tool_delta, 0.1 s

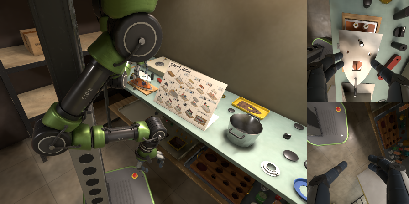R 31 734 513, 29 95 11, 89 -31 33, 49, tips 0 -34 146, 12 32 147, -12 32 147. L -57 666 1285, 2 100 -3, 72 0 69, 63, tips 0 39 145, 12 -43 146, -12 -40 147. Base. Camera 775, 3 59 81, 100 -4 0

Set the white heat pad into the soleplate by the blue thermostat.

R500500500500500500501t500500500i500500500m500500500 L501500529500500500485t500480496i500517498m500517498 B500500500
